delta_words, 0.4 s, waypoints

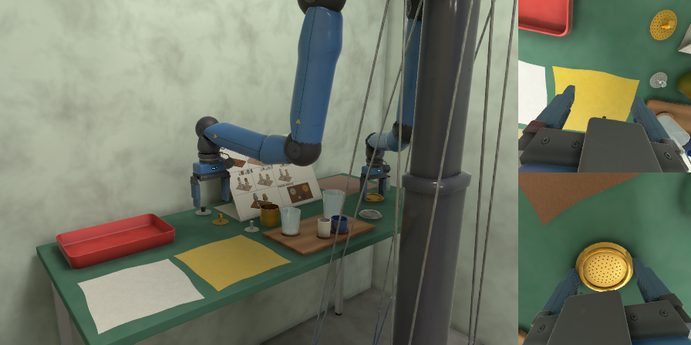R 466 530 1630, 1 100 0, 89 0 45, 88. L -153 408 1218, 0 100 0, 80 0 60, 93. Base. Camera 552, 0 26 97, 100 1 0

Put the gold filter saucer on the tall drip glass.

R down 2 tipaway 0 L right 0 B500500500
